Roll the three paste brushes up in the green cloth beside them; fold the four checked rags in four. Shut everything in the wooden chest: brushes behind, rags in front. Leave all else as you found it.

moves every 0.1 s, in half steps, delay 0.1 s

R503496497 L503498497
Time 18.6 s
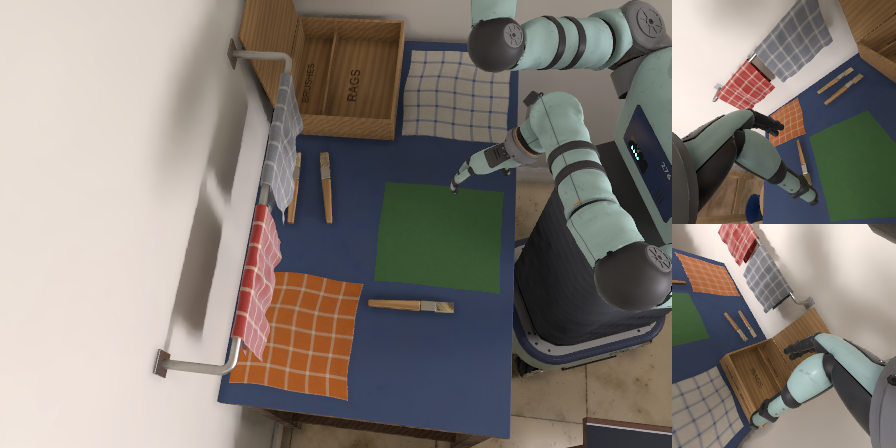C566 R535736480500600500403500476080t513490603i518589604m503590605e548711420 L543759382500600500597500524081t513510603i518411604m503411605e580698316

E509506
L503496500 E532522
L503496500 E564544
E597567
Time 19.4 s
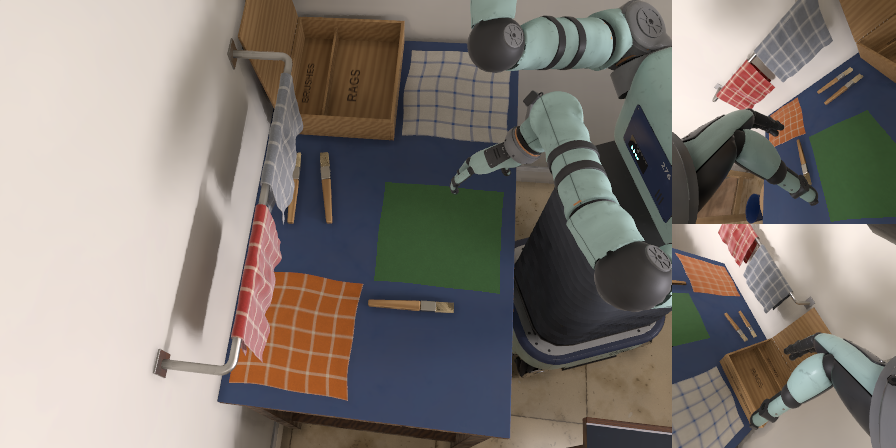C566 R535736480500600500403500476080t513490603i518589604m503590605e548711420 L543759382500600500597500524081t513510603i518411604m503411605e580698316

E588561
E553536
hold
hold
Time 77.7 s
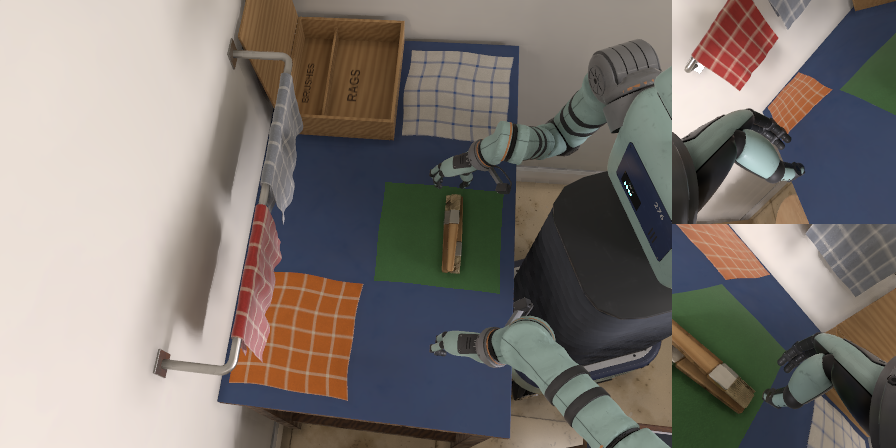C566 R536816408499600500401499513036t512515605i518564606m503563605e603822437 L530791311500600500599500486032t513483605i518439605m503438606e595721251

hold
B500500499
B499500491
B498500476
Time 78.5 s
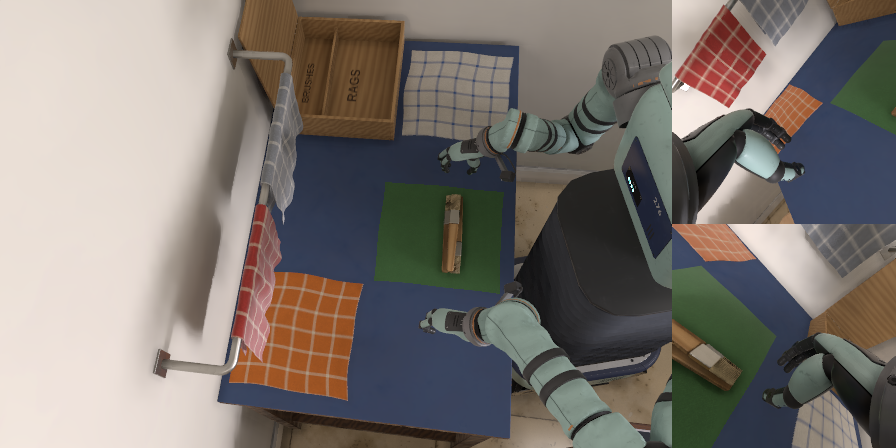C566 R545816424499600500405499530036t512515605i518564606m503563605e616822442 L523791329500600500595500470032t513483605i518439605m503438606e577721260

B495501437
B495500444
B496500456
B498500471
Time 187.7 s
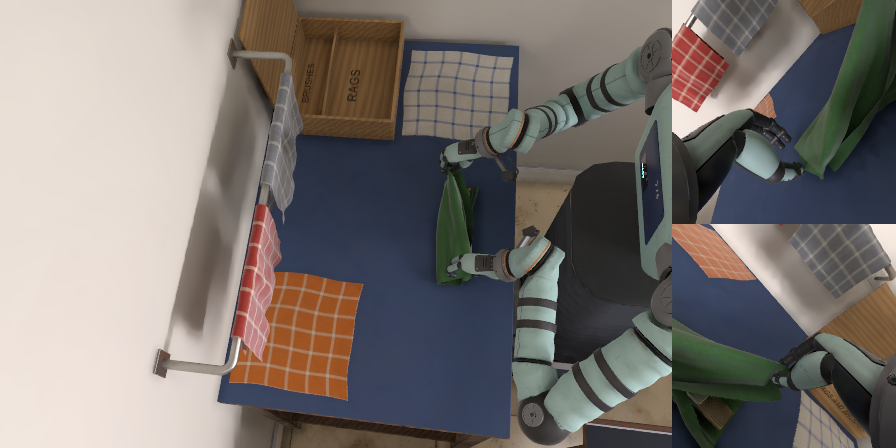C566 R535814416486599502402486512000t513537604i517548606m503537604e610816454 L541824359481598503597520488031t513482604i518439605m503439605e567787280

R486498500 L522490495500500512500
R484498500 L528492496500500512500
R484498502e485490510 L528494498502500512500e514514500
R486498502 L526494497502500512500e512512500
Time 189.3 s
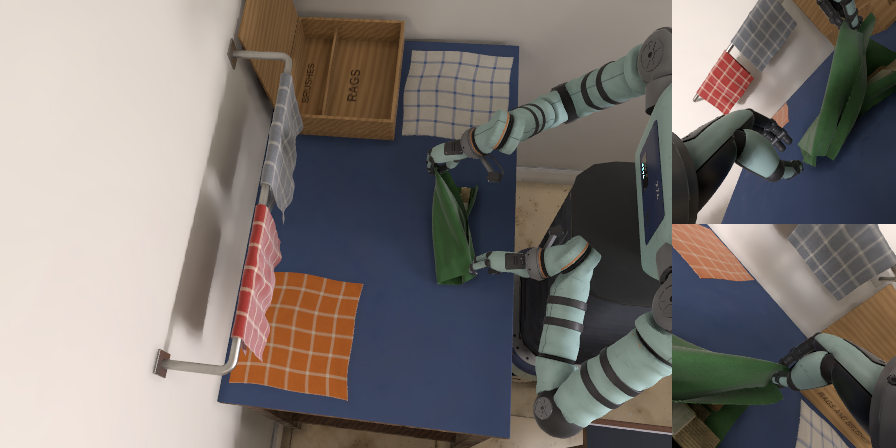C566 R529815416486599502402486513000t513537604i517548606m503537604e605813455 L551824361459591502591541496024t513479604i518442605m503442605e578802287

L521518536501482520500t500496500i500502500m500502500
L518518532500484518500t501492498i499506499m500504499e543544551
L512520527502486514500t500501500i500501500m500501500e542536541
L507520519501490510500m500499500e532524530
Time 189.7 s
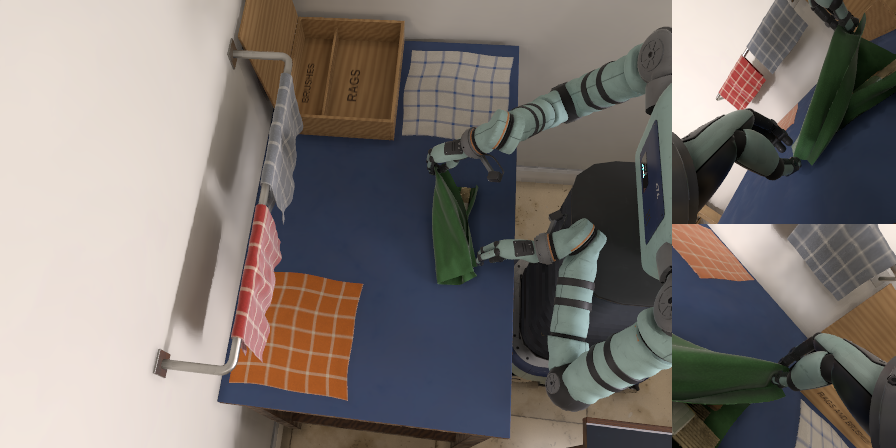C566 R529815416486599502402486513000t513537604i517548606m503537604e605813455 L554828368448585496585552508015t514473603i518446605m503445605e588813298

L500520514499494508500e517514522
L498520512499496506500e506506517
L495516509501496504500
L490510503
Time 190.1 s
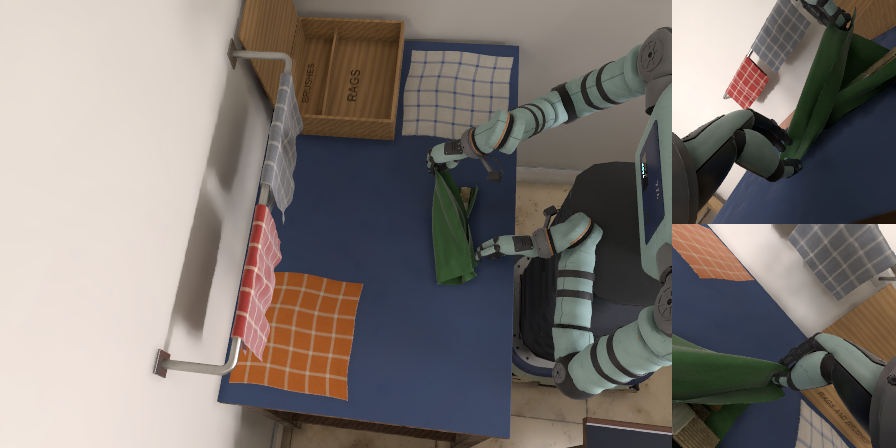C566 R529815416486599502402486513000t513537604i517548606m503537604e605813455 L553833371444583493582556511022t513478604i518444605m503443605e590815302

L486504500500498502500
L484500498
L483498496
L485498496
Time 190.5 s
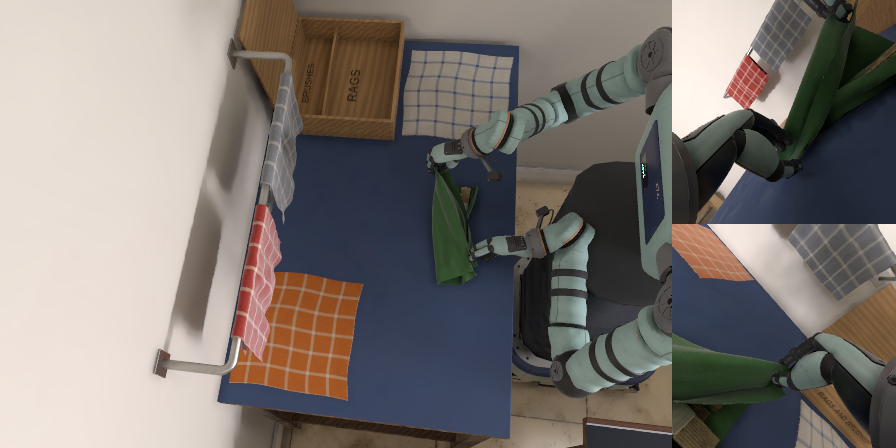C566 R529815416486599502402486513000t513537604i517548606m503537604e605813455 L550834370443582492581557512022t513478604i518444605m503443605e588814302

L487496496
L489496495
L494498497
hold
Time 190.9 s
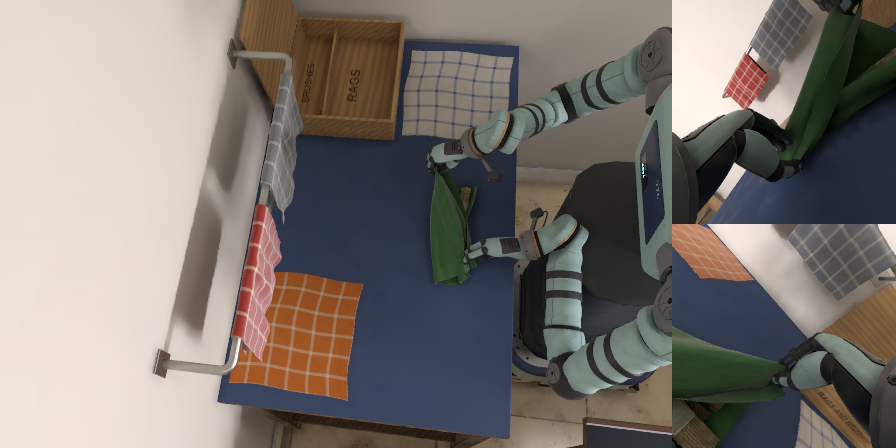C566 R529815416486599502402486512000t513537604i517548606m503537604e605813455 L547834370443582492581557512022t513478604i518444605m503443605e587813301

hold
hold
L500498500501500496500t500496500i500503500m500504500
L498498500501500492500
L498498498501500490500t500496500i500504500m500505500
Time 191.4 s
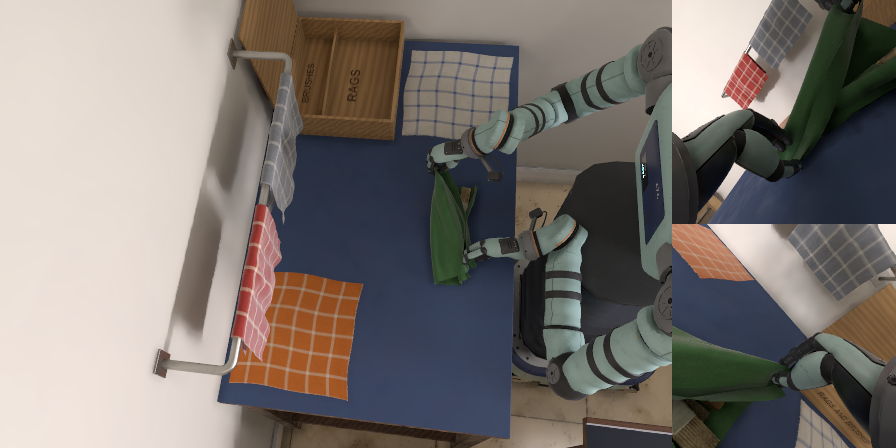C566 R529815416486599502402486513000t513537604i517548606m503537604e605813455 L547834370445583493583555512019t513476604i518445605m503445605e586813301

L498498498503500490500t500497500i500504500m500505500e492494497
L498498498503500490500t500497500i500504500m500505500
L498498500501500490500t500497500i500504500m500505500
L498498500501500490500t500497500i500504500m500505500
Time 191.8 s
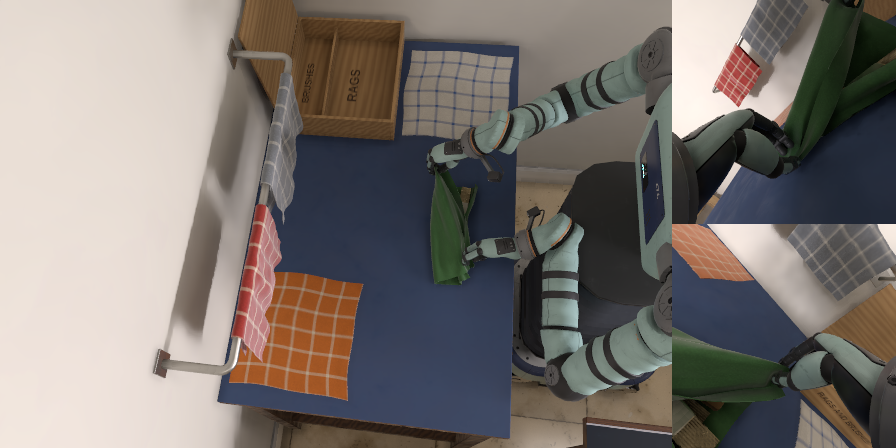C566 R529815416486599502402486512000t513537604i517548606m503537604e605813455 L546835370452588494587548513010t513473604i518450605m503451605e586812301

R502496500 L500500500503500490500t500497500i500504500m500505500
L500500498503500490500t500497500i500504500m500505500
L498498498501500490500t500497500i500505500m500505500
Lt499497500i500505500m500505500
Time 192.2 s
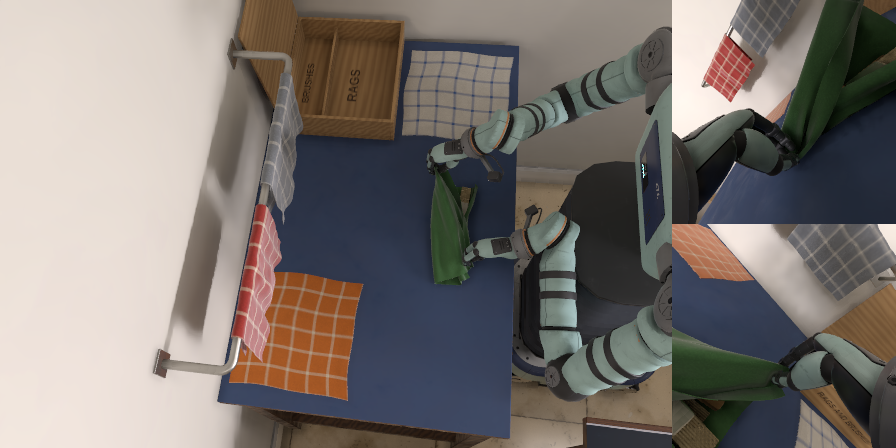C566 R529815416486599502402486513000t513537604i517548606m503537604e605813455 L546835370460591495590541513001t513469604i518455605m503457605e586812301

Lt499496500i500505499m500505500
Li500505499
Lt500496500
Lt500495500
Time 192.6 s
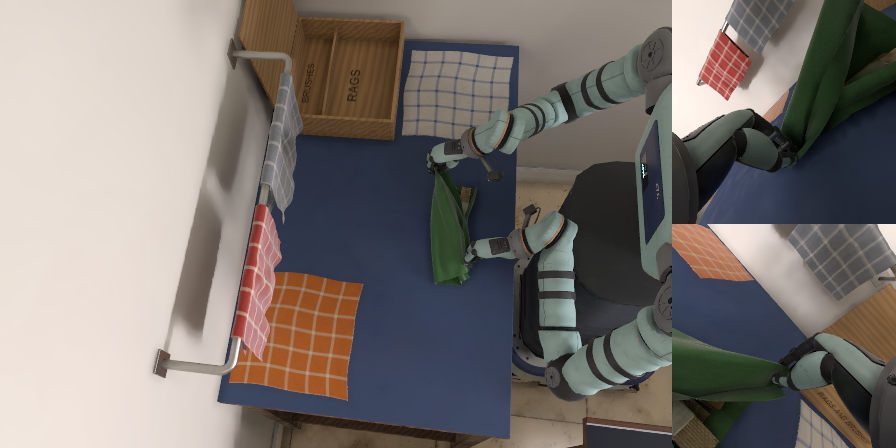C566 R529815416486599502402486513000t513537604i517548606m503537604e605813455 L546835370461592495591539513000t512467605i518459605m503462606e586812301

Lt500494500i499503499
Lt500493499
Lt501494498m501502499
Lt501489496i499508497m501503498
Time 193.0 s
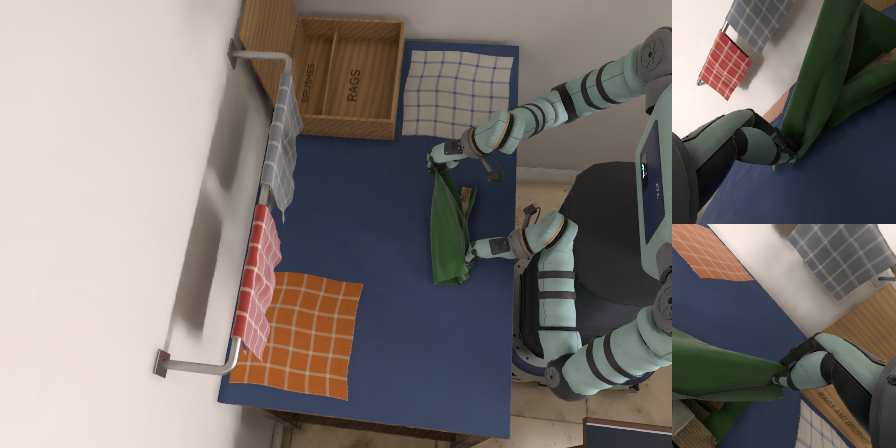C566 R529815416486599502402486513000t513537604i517548606m503537604e605813455 L546835370461592495591539513000t512464605i519459605m504462606e586812301

Lt502486495i499510496m501504497
Lt502484494i498511495m500505497
L500494498500502498500t502481493i497512495m500505497
L498492498t502482493
L498488496500504498500
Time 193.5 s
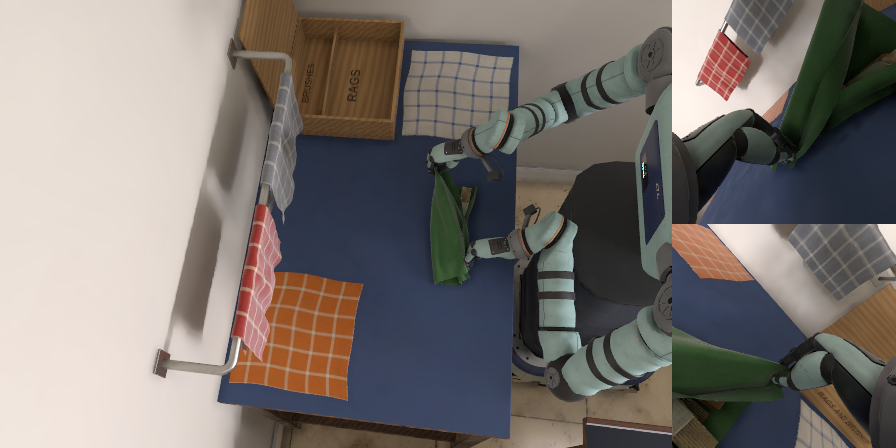C566 R529815416486599502402486512000t513537604i517548606m503537604e605813455 L545835370462592495592538512000t511461604i518459605m502462605e585812300

L496482497i498513494m502505497
L493478495502506500500
L493478495502506498500
L493478495500506498500t503483493m500506497e481488490
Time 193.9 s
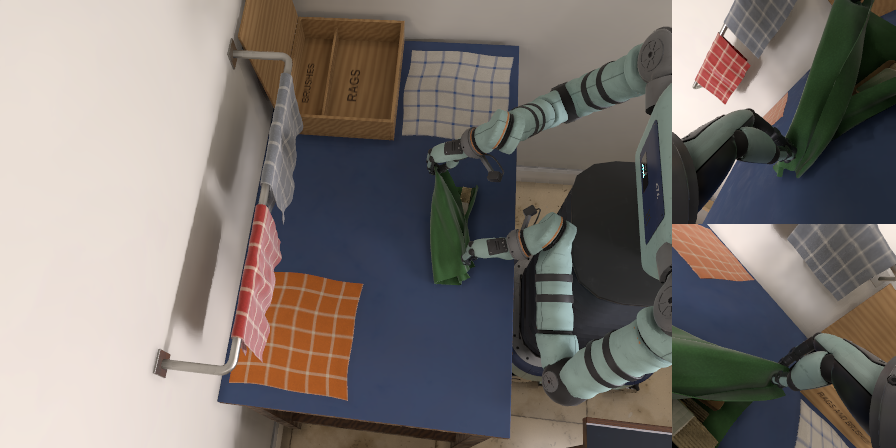C566 R529814416486599502402486512000t513537604i517548606m503537604e605813455 L544831369463593497593537509000t512462605i517459605m505462605e583810298

L495480495500506498500e481486490
L496478497500506498500
L494478497500506498500
L493480495500506498500
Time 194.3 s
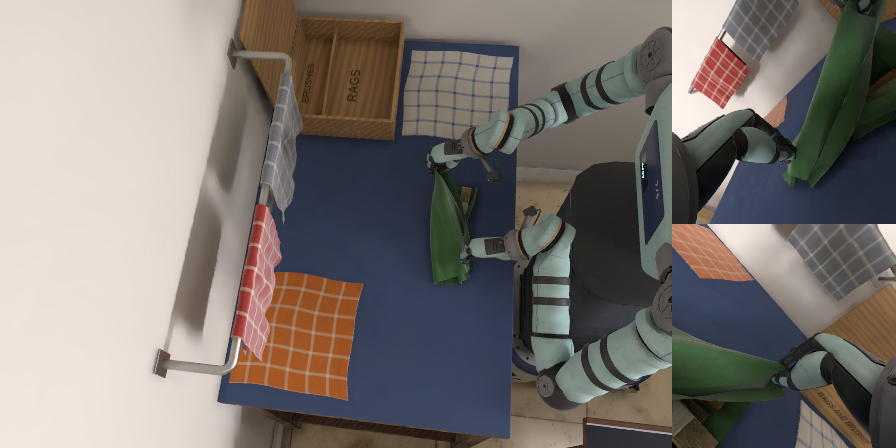C566 R529814416486599502402486512000t513537604i517548606m503537604e605813455 L542827368465594499593535504000t512462605i517459605m505463605e580808296

L495482495500504498500
L496484497500502498500
L498490498500502500500t501501499i501499500m498495500
Lt500502499
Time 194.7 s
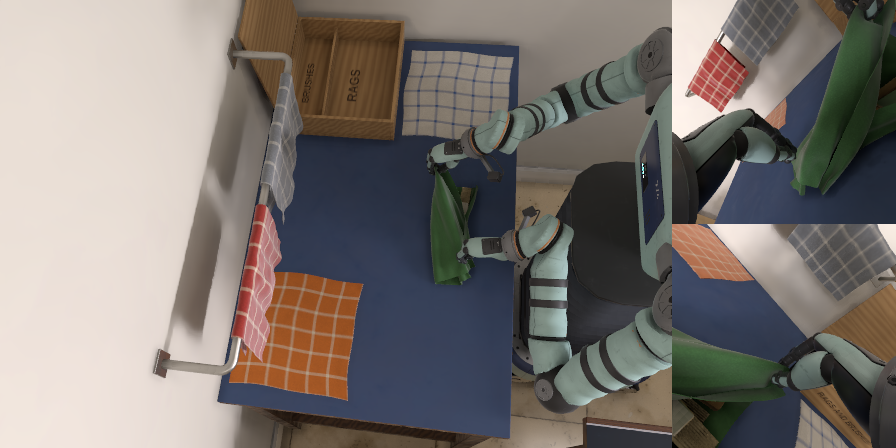C566 R529815416486599502402486512000t513537604i517548606m503537604e605813455 L541824367466594500594534502000t512462605i517458606m504462605e578806295

L502496500i501499500m498495501
Lt500499499i501502500m499498501
Lt500497498i500503499
L502498500500500498500t500497499
L504498501501500496500t500502500i500498500m500497500
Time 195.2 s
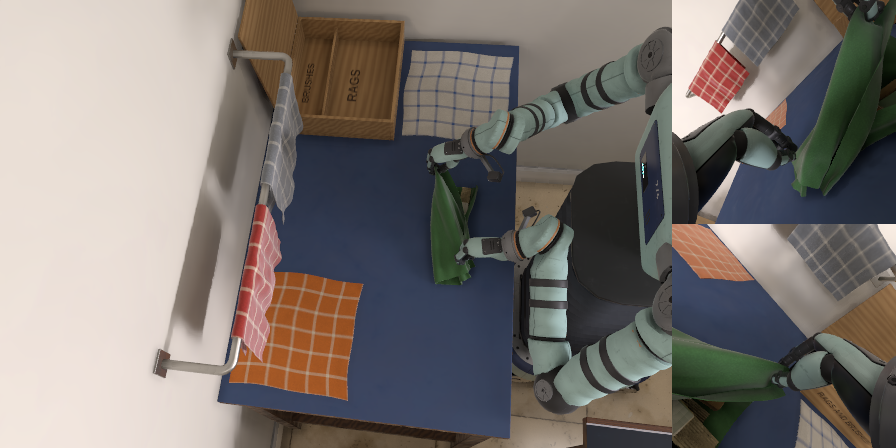C566 R529815416486599502402486512000t513537604i517548606m503537604e605813455 L541824367466594500594534502000t512463603i519457606m502458606e578806295

L506500501501500492500t500511501i501490501m499489501
L512502502500498484500t500517501i500484501m499486501
L517504504499498478500i500486500m501487500e512514519
L517506506501498474500t501509500i499492499e515514520
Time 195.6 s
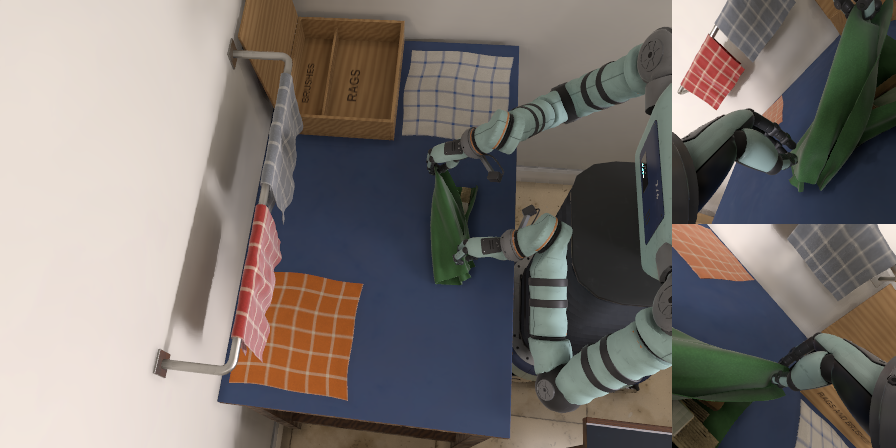C566 R529815416486599502402486512000t513537604i517548606m503537604e605813455 L543825368475597500597525503015t511474604i519446606m502447606e581809297

L517506506500498472500e521518523
L517508506501498476500
L515512504501498480500t501500500i499501500
L510516503500498486500
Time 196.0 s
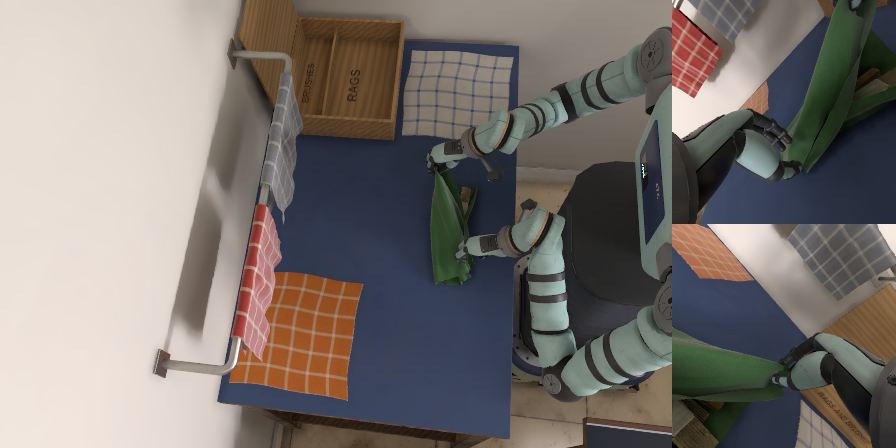C566 R529815416486599502402486512000t513537604i517548606m503537604e605813455 L547827369494600500600506504026t512480604i518441605m503442606e585813302

L506518501499498492500
L504520499
L502522500
L502520500
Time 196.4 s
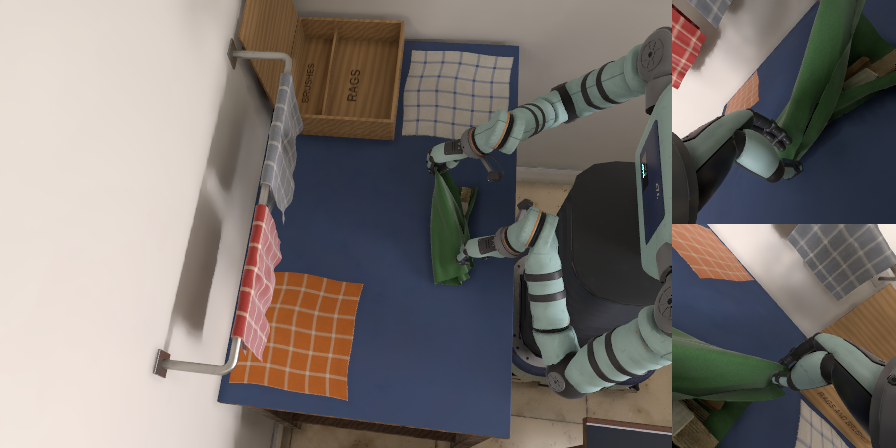C566 R529815416486599502402486512000t513537604i517548606m503537604e605813455 L548832369500600500600500505025t513480604i518442605m503442606e586813301

L502518500e488492487
L502512500
L502506500
L502502500
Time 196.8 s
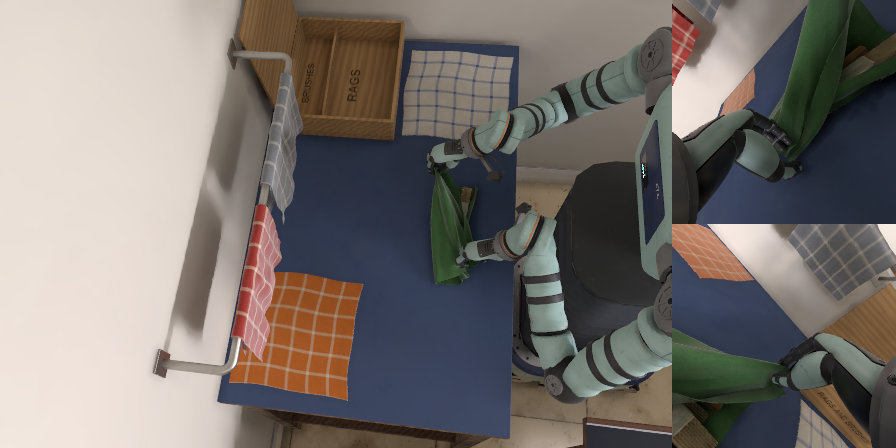C566 R529815416486599502402486512000t513537604i517548606m503537604e605813455 L548836369500600500600500505025t513480604i518442605m503442606e585812299

hold
Li500499500
hold
Lt500498500i500503500m500503500
Lt500496500i500505500m500505500
Lt500496500i500505500m500505500
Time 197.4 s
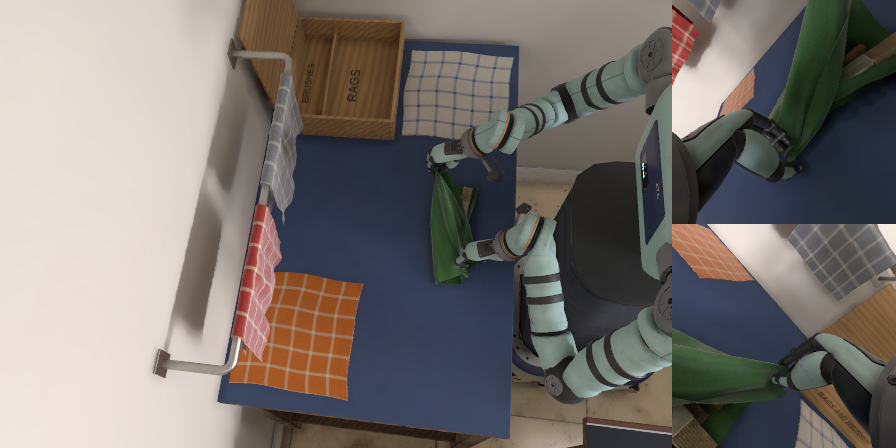C566 R529815416486599502402486512000t513537604i517548606m503537604e605813455 L548836369500600500600500505023t513479604i517443605m503443605e585812299

Lt500496500i500505500m500505500
Lt500496500i500505500m500505500
Li500505500m500505500
Lt500496500i500506500m500505500
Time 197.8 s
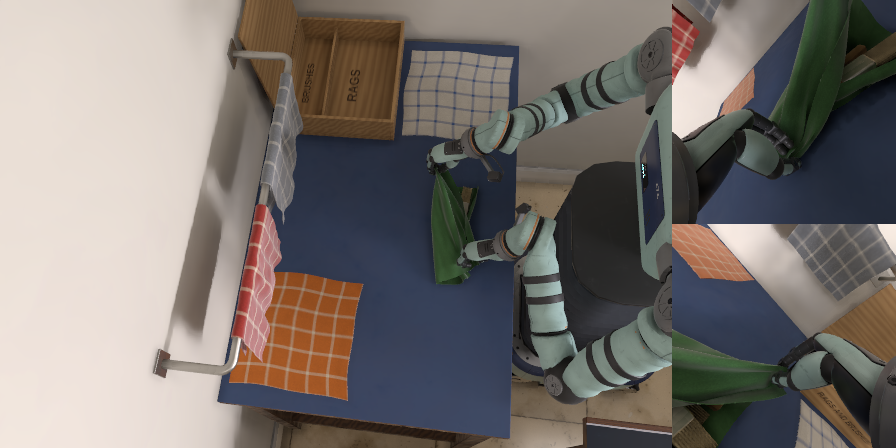C566 R529815416486599502402486512000t513537604i517548606m503537604e605813455 L548836369500600500600500505012t513474604i517449605m503450605e585812299

Lt500496500i500506500m500505500
Lt500496500i500506500m500505500
Lt499496500i500506499m500505500
Lt499495500i500507498m500505500
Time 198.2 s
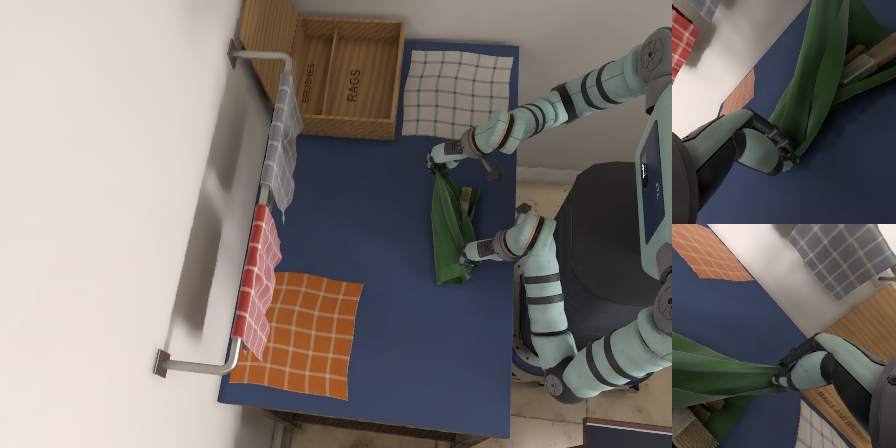C566 R529815416486599502402486512000t513537604i517548606m503537604e605813455 L548836369500600500600500505003t513471604i518455606m503455605e585812299

Lt500495500m500505500
Lt500494500m500505500
Lt500494498i500502499m500502499
Lt501489497i499506498m501503498
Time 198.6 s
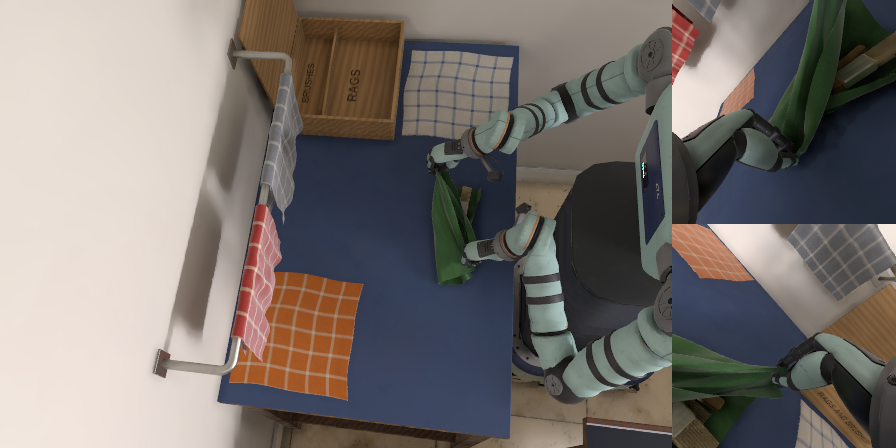C566 R529815416486599502402486512000t513537604i517548606m503537604e605813455 L548836369500600500600500505000t513470606i518458605m503460606e585812299

Lt501485495i499509497m501505498
hold
Lm500505498
Li498509496
